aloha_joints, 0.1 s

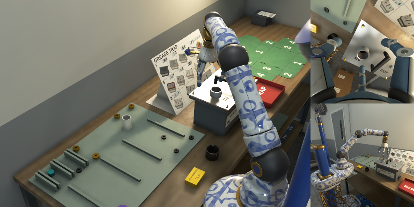R joints 23 40 -31 63 21 85 37, 483 -343 255, -1 6 -100, 2 -100 -6, 103, tips 0 -62 147, 51 29 147, -50 29 147. Torso joints 578. Base. Camera -133 813 1057, 50 -64 -59, -79 -61 -1
[0.408, 0.699, -0.548, 1.093, 0.372, 1.491, 0.653, 0.73, 0.000, -0.062, 0.147, 0.051, 0.029, 0.147, -0.050, 0.029, 0.147, 0.578, 0.000, 0.000, 0.000]

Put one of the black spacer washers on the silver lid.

[0.275, 0.634, -0.551, 1.206, 0.345, 1.429, 0.755, 0.59, 0.000, -0.055, 0.147, 0.041, 0.023, 0.147, -0.040, 0.023, 0.147, 0.578, 0.000, 0.000, 0.000]
